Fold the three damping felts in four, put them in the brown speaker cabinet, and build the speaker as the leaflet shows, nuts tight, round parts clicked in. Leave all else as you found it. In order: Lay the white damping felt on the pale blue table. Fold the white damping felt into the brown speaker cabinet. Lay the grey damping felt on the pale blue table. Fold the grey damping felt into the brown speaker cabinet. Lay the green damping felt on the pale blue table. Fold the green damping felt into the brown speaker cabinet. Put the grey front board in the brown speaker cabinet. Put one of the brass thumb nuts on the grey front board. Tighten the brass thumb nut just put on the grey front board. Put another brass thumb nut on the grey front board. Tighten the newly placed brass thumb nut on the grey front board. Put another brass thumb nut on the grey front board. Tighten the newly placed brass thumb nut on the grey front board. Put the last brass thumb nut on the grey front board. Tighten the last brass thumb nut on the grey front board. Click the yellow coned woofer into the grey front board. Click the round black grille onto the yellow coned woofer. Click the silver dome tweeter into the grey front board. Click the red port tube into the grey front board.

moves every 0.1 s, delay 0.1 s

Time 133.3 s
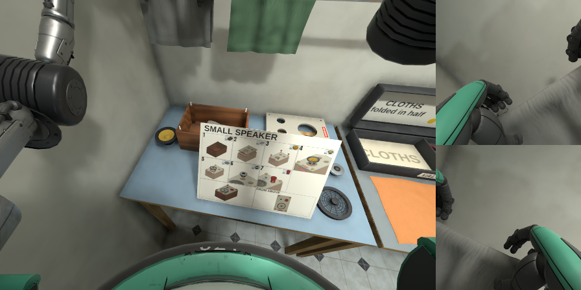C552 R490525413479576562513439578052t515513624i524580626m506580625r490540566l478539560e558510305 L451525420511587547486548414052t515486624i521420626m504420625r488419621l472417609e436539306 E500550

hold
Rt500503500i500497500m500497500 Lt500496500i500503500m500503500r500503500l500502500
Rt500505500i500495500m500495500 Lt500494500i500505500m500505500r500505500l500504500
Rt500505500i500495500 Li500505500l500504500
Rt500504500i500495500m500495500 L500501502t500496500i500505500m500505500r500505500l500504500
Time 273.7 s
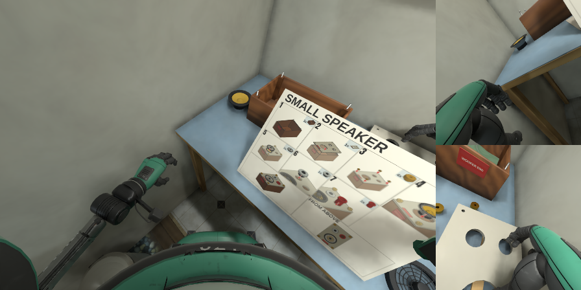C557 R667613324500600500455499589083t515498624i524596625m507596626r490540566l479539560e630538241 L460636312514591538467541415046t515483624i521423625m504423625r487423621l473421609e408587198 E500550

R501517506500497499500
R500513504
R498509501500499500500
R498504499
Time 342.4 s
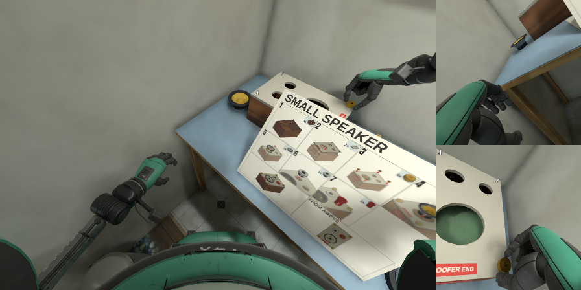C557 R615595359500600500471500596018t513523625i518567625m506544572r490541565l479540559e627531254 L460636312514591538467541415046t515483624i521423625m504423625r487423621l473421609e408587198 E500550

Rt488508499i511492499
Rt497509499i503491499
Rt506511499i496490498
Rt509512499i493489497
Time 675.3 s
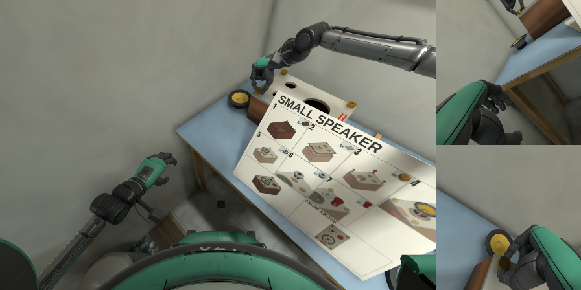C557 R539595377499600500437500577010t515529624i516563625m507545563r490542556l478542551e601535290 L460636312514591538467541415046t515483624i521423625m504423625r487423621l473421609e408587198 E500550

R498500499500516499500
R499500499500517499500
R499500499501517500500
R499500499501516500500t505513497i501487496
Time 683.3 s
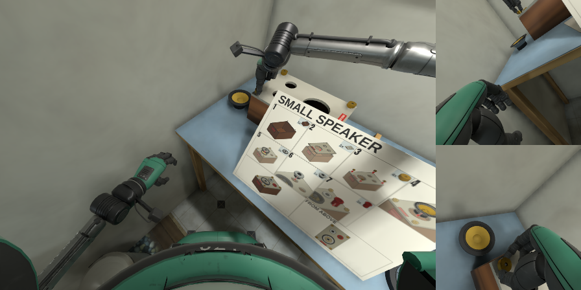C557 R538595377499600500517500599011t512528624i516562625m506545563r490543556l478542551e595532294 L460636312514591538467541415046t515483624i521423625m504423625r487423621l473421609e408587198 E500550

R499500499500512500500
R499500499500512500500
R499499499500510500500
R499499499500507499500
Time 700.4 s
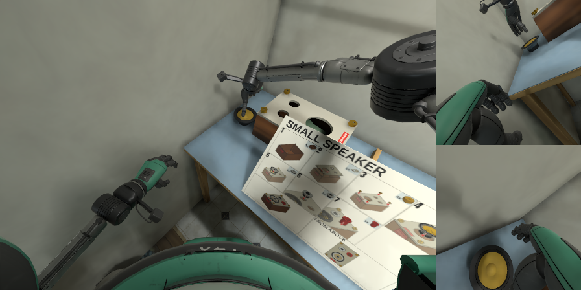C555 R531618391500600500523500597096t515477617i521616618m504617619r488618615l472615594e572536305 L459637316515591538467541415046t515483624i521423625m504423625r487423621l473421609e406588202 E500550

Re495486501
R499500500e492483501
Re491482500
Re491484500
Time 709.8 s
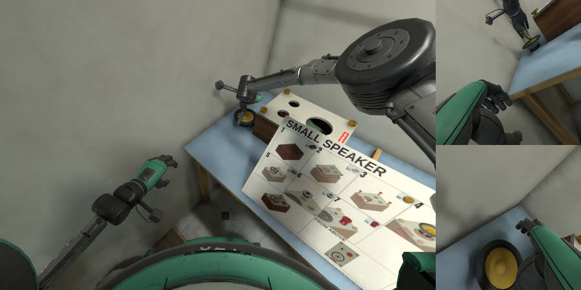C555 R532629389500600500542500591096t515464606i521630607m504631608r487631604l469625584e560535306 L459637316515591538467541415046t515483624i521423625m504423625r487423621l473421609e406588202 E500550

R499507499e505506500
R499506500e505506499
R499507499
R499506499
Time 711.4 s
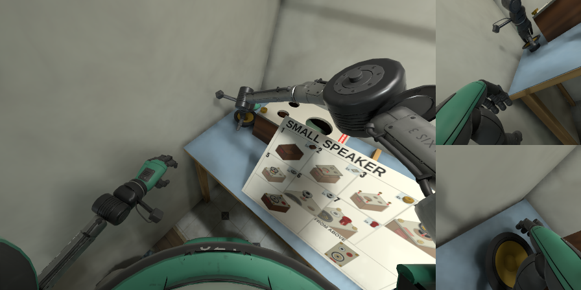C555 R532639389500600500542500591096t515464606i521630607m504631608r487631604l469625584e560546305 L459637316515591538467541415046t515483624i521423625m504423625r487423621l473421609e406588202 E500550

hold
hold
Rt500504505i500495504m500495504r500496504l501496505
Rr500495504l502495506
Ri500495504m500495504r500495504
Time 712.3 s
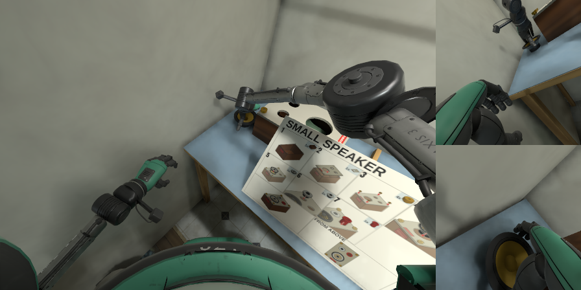C555 R532639389500600500542500591096t515465607i521622614m504622615r487623612l472616593e560546305 L459636316515591538467541415046t515483624i521423625m504423625r487423621l473421609e406588202 E500550

Ri500494504m500495504r500494504l500496504
Ri500493504m500495503r500494504l500496504
Ri500493504m500495503r500494504l500495504
Rm500495503r500494503
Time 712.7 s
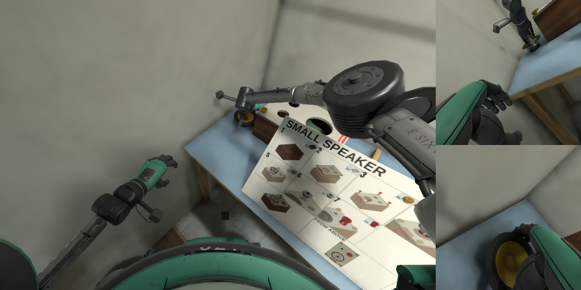C555 R532639389500600500542500591096t515464607i521615618m504615620r487616617l472610598e560546305 L459636316515591538467541415046t515483624i521423625m504423625r487423621l473421609e406588202 E500550

Ri500496503m500496503r500494503l500494504
Ri500496503m500495503r500495503l500494504
Ri500501500m500495503r500496502
Rm500495502r500495501l500497502
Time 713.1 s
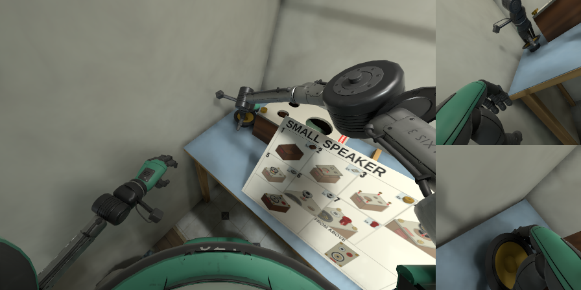C555 R532639389500600500542500591096t515464606i521613621m504610624r488609621l472602603e560546305 L459636316515591538467541415046t515483624i521423625m504423625r487423621l473421609e406588202 E500550

Rm500495501r500495501l500498501
Rm500495500r500495501l500497502
Rm500495500r500494500l500496502
Rm500495500l500496502
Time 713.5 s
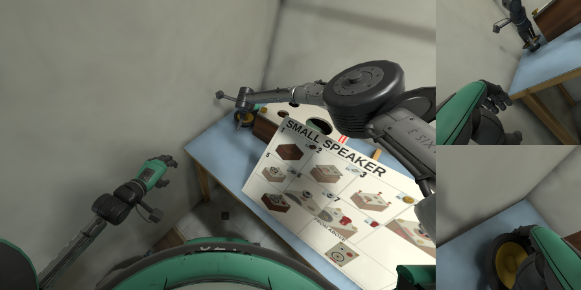C555 R532639389500600500542500591096t515464606i521614620m504603625r488603622l472598606e560546305 L459636316515591538467541415046t515483624i521423625m504423625r487423621l473421609e406588202 E500550

Rm500495500r500496500
Rm500495500r500495500l500496502
R499501499m500495500r500495500l500496502
Rm500495500r500495500l501500500
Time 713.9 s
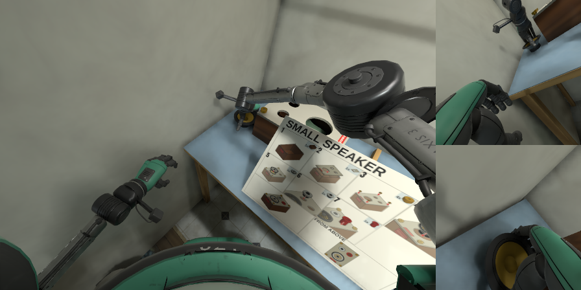C555 R532639389500600500542500591096t515464606i521614620m504597625r488596622l472594608e560546305 L459636316515591538467541415046t515483624i521423625m504423625r487423621l473421609e406588202 E500550

Rm500495500r500495500
Rm500499500r500495500l500502499
Rt499505504i500492503m500499500r500504500l500503499
Rt499512508i500487504m500496500r500506500
Rt499518511i500484505m500493500
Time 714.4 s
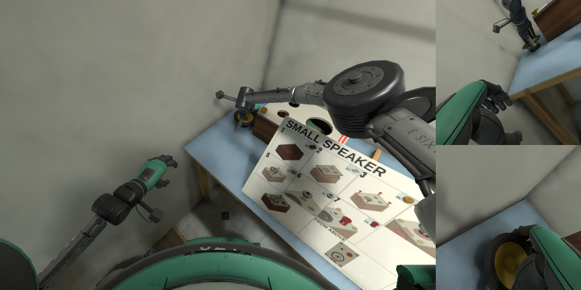C555 R532639389500600500542500591096t516464606i521612621m504594625r488592621l473594607e560546305 L459636316515591538467541415046t515483624i521423625m504423625r487423621l473421609e406588202 E500550

Ri500487504m500492500r500499500
Rt501514508m500492500r500496501
Rr500497501
Rt500512506r500501500
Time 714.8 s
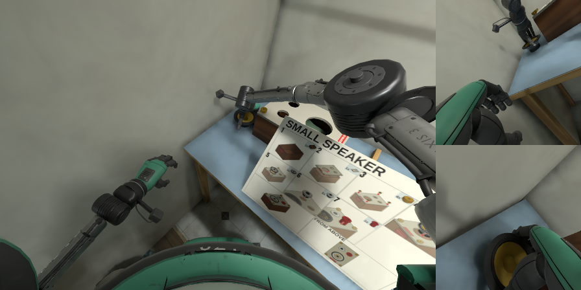C555 R532638390500600500542500591096t515468610i521608622m504592625r488595622l473596607e560546305 L459636316515591538467541415046t515483624i521423625m504423625r487423621l473421609e406588203 E500550

hold
Ri499489503r500499500
hold
R499501500500500500500
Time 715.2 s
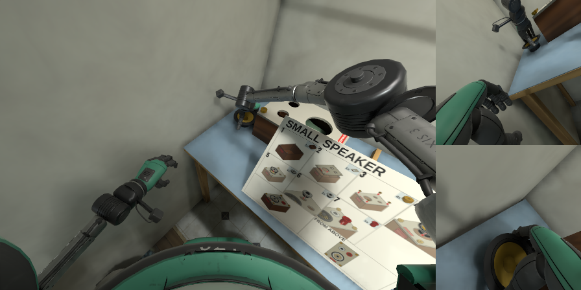C555 R532638390500600499542501591096t516468610i521607623m504591625r488595622l473596607e561546305 L459636316515591538467541415046t515483624i521423625m504423625r487423621l473421609e406588203 E500550

Rt499510506r500501500
Rt500514507i500489503m500496500r500499500
Rt500512507i500490504m500495500r500498500l500499501
Rt500507505i500494503m500497500r500499500
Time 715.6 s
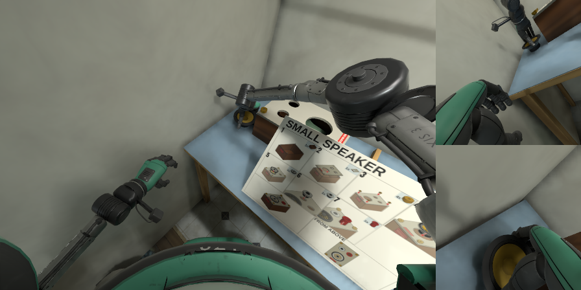C555 R532637390499600499542501591096t515473613i521603624m504588625r488594622l473596607e561545305 L459636316515591538467541415046t515483624i521423625m504423625r487423621l473421609e406588203 E500550

Rt497503503i500495502m500499500
Rt500501500i500496500m500502500r500501500l500501500
Rt501502499i499498500m500503500r500502500l500502499
Rt504501499i499502499m500503500r500503500l500503499
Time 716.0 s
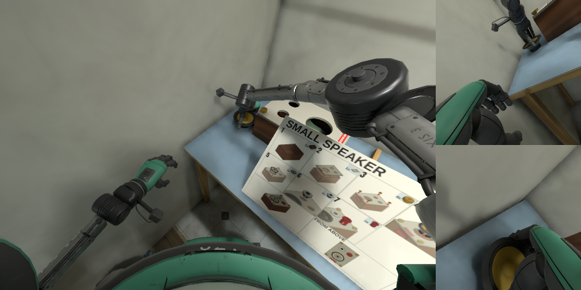C555 R532637390499600499542502591096t514472615i521604625m504587625r488593622l473595607e561546305 L459637316515591538467541415046t515483624i521423625m504423625r487423621l473421609e406588202 E500550

Rt496497498m500503500r500504500
Rt500497498i500501500m500504500r500504500l500505498
Rt502494494i500510494m500514500r500514497l499512493
Rt504493494i500519487m500521497r500519493l500517489
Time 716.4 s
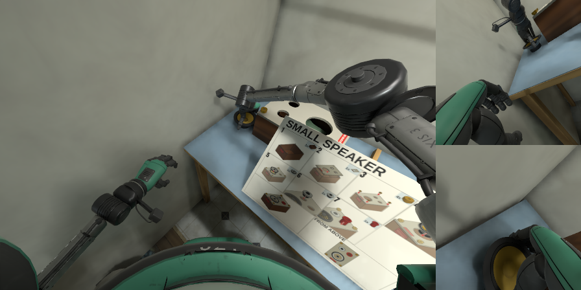C555 R532638390499600499542501591096t514475615i521606624m504591625r488598622l473597606e561546305 L459636316515591538467541415046t515483624i521423625m504423625r487423621l473421609e406588202 E500550

Rt503492493i501521482m500521494r500519491l499518487
Rt504495495i501511490m500520489
Rt502498497i500502498m500514491r500510493l499505495
Rt502499498l499505495
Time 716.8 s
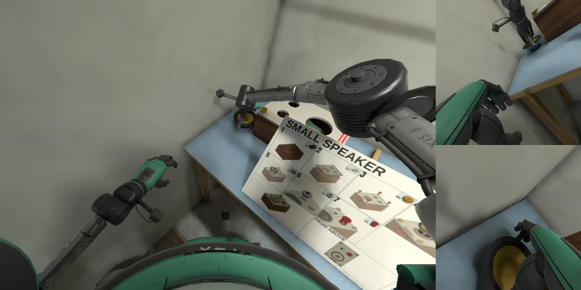C555 R532638389499600499542501591096t516465607i521627609m504616619r487619614l472616593e561546305 L459636316515591538467541415046t515483624i521423625m504423625r487423621l473421609e406588203 E500550

Rr500504497l499504496
Rt501499499i500499501
hold
hold
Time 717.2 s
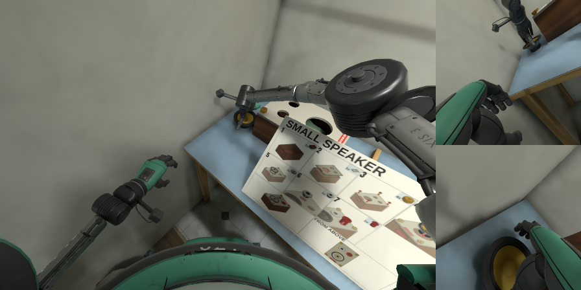C555 R532638390499600499542501591096t516463605i521624612m504625613r487625609l471621589e561546305 L459636316515591538467541415046t515483624i521423625m504423625r487423621l473421609e406588202 E500550

hold
Rt500500501
hold
hold
hold
hold
Rt500501500
hold
Rt499501500
Rt499501501
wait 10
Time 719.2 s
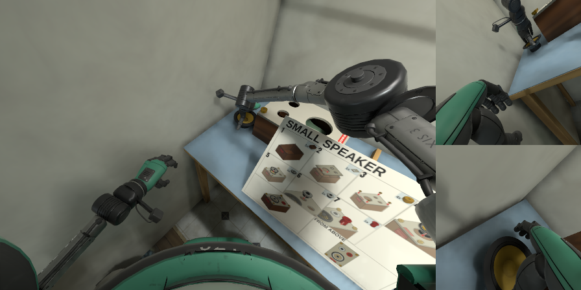C555 R532638389499600499542501591096t515464606i521624612m504625613r487625609l471621588e561546305 L459636316515591538467541415046t515483624i521423625m504423625r487423621l473421609e406588202 E500550

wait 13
Rt500499500
hold
hold
hold
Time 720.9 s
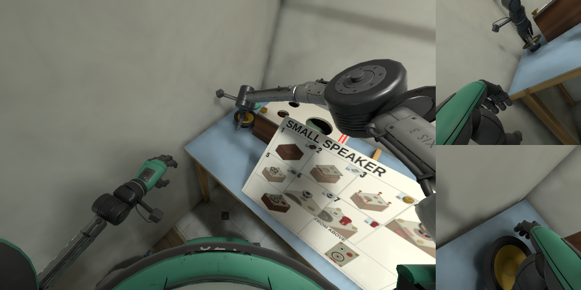C555 R532638389499600499542501591096t515463606i521624612m504625613r487625609l471621588e561546305 L459636316515591538467541415046t515483624i521423625m504423625r487423621l473421609e406588202 E500550

Rt500501500
hold
hold
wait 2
R499502498
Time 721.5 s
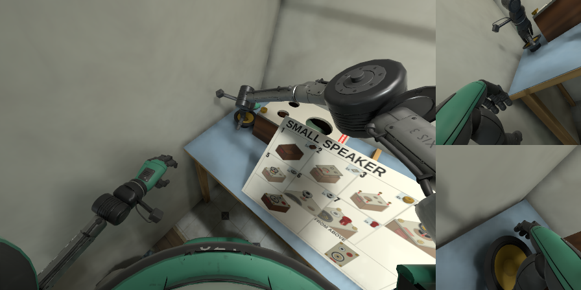C555 R532638389499600499542501591096t515464606i521624612m504625613r487625609l471621588e561546305 L459636316515591538467541415046t515483624i521423625m504423625r487423621l473421609e406588202 E500550

R499503496
R498502495499500500500e509503499
R498499495498500500500e511503499
R498499494497500501500e511501499
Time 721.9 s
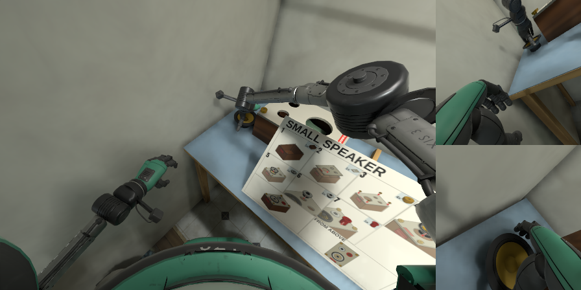C555 R532639388499600498542502591096t515464606i521624612m504625613r487625609l471621588e561546305 L459637316515591538467541415046t515483624i521423625m504423625r487423621l473421609e406588202 E500550

R497498494497500501500e510499499
R497498495497500501500e510500499
R497498495498500501500e510500499
R498499494498500501500e510500499
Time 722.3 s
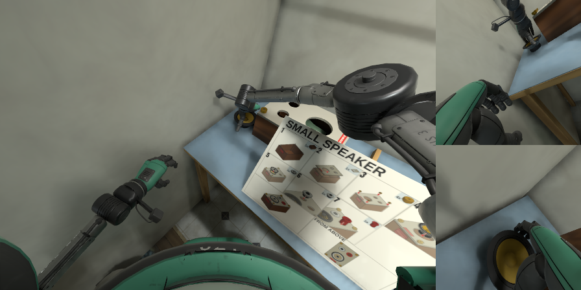C555 R531637386498600494542506591096t515464606i521624612m504625613r487625609l471621588e564547305 L459636316515591538467541415046t515483624i521423625m504423625r487423621l473421609e406588202 E500550

R498498494497500501500
R498499494497500501500
R498499496
R498499497
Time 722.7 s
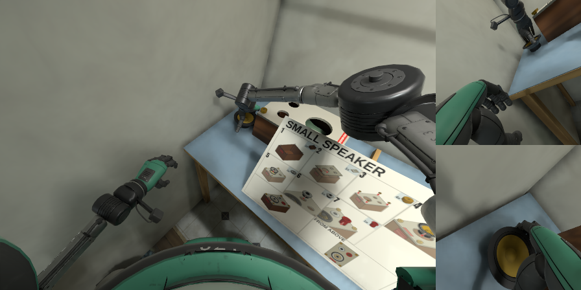C555 R531637384497600491542510590096t515464606i521625611m504625613r487625609l471621588e566547305 L459637316515591538467541415046t515483624i521423625m504423625r487423621l473421609e406588202 E500550

Rt500502502
R499500498499500500500t500503503
R499501499t500504504i500498501
Rt500503504
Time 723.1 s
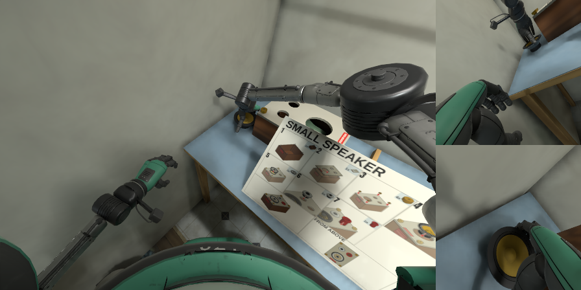C555 R531637383496599490542510590096t515465608i521625611m504625613r487625609l471621588e566547305 L459637316515591538467541415046t515483624i521423625m504423625r487423621l473421609e406588202 E500550

hold
Rt500501501
hold
Rt492505503
Rt494511507
Rt496517509
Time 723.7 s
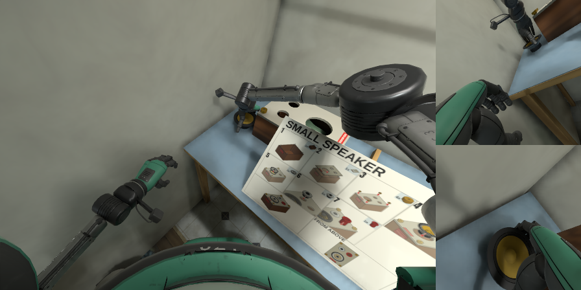C555 R530637383496599490542511590096t513470612i521624612m504625613r487625609l471621588e566547305 L459637316515591538467541415046t515483624i521423625m504423625r487423621l473421609e406588202 E500550

Rt495511505
Rt494519506
Rt495520505
Rt496520504
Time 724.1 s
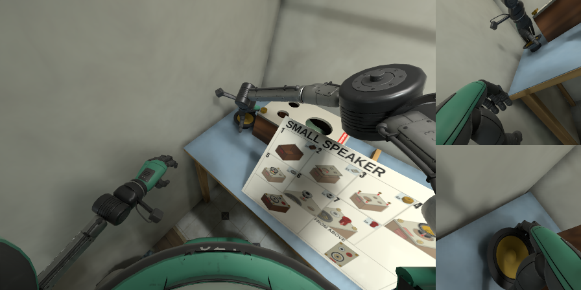C555 R530637383496599490542511590096t505487621i521624612m504625613r487625609l471621588e566547305 L459637316515591538467541415046t515483624i521423625m504423625r487423621l473421609e406588202 E500550

Rt497515502
Rt497512501
Rt498508500
Rt499505500i499497502
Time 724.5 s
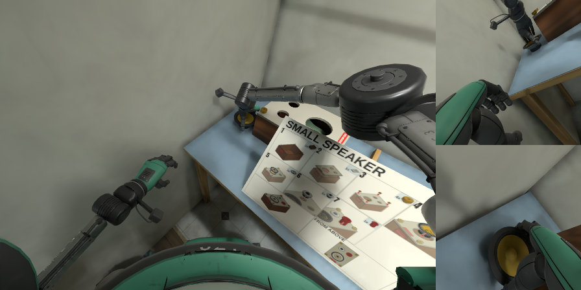C555 R530637383496599490542511590096t500504625i522625611m504625613r487625609l471621588e566547305 L459637316515591538467541415046t515483624i521423625m504423625r487423621l473421609e406588203 E500550

Rt501503500
hold
hold
hold
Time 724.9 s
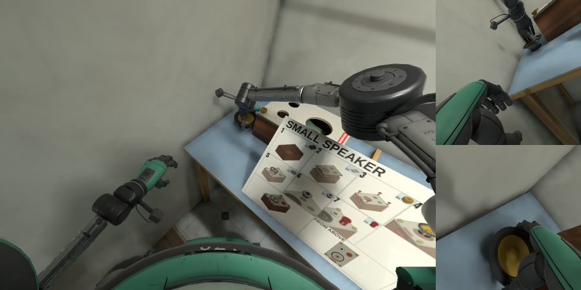C555 R530637383496599490542511590096t500505624i521625611m504625613r487625609l471621588e566547305 L459637316515591538467541415046t515483624i521423625m504423625r487423621l473421609e406588202 E500550

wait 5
Rt493493498m500498503r498498503
Rt492493497r499498503
Rt494496498i500499501m500493503r499493504
Rt497498499i500499501m500493503r499493504
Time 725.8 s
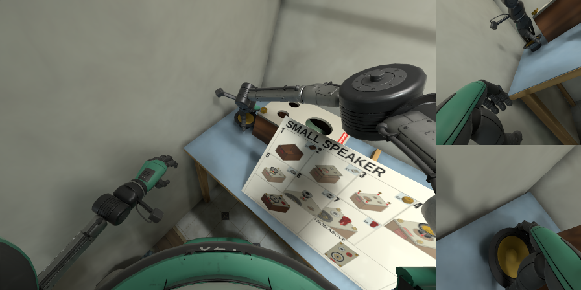C555 R530637383497599490542510590096t494499622i521624612m504623616r486624611l471621588e566547305 L459637316515591538467541415046t515483624i521423625m504423625r487423621l473421609e406588202 E500550

Rt498499499m500493502r499493503
Rm500493502r500493503
Rm500493502r500493503
Rm499493502r500493503
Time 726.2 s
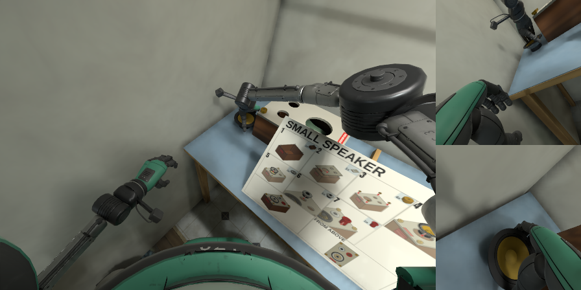C555 R530637383496599490542511590096t491498621i521623613m504615618r485615615l471621588e566547305 L459637316515591538467541415046t515483624i521423625m504423625r487423621l473421609e406588202 E500550

Rm499492501r500493502
Rm499492501r500492502
Rt498499499m500493501r500492502
Rt496499499r500492502
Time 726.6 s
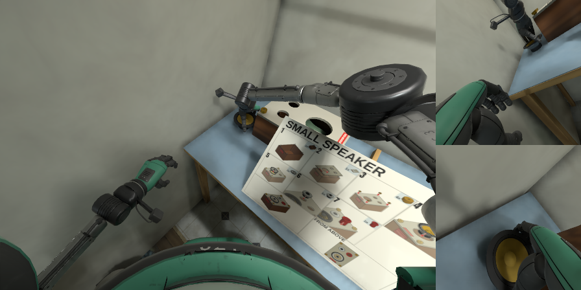C555 R530637383496599490542511590096t491497620i521623613m503607620r485607618l471621588e566547305 L459637316515591538467541415046t515483624i521423625m504423625r487423621l473421609e406588202 E500550

Rt498497498i502497502r501492501
Rt500502500r501492501
Ri502493504m500498501r502493501
Rt500503501i500493504m500498501r502493501
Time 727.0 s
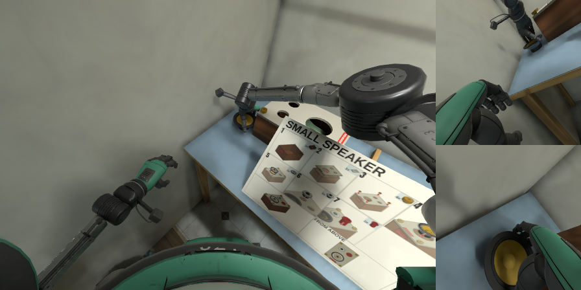C555 R530637383497599490542511590096t489493619i522621615m503603621r486600619l471621588e566547305 L459637316515591538467541415046t515483624i521423625m504423625r487423621l473421609e406588202 E500550

Ri500493503r501493501
Ri500493503r501493501
Rt500503501i500493503
Ri499493502
